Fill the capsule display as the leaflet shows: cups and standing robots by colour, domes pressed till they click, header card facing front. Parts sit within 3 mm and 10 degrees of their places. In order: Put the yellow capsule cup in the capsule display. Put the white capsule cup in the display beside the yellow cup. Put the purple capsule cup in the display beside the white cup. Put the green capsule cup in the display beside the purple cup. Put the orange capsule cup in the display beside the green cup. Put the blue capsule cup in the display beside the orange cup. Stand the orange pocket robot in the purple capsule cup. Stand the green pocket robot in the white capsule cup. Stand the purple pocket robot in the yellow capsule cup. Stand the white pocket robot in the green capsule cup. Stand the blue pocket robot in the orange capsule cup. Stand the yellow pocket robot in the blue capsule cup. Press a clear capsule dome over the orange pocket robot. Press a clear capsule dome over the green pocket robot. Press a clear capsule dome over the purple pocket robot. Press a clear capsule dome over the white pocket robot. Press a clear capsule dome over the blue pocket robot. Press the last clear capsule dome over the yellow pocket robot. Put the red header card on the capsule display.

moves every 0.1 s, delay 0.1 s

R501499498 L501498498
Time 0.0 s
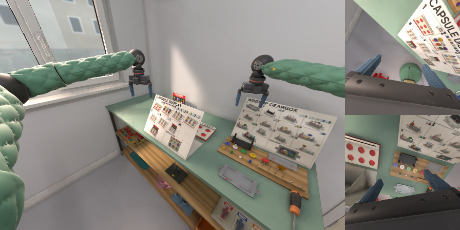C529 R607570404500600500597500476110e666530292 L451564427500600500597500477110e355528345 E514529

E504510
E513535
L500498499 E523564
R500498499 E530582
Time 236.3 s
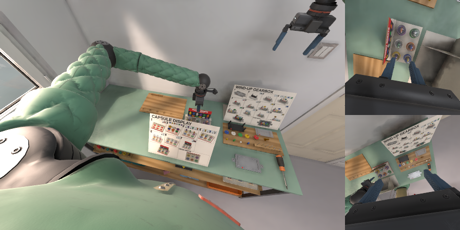C552 R630562391500600500593500463110e673522272 L542653384508600498479500402038e416564388 E522552

hold
hold
hold
hold
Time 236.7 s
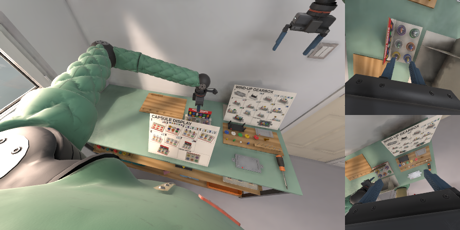C552 R630562391500600500593500463110e673522271 L542653384508600498479500402038e416564388 E522552

done
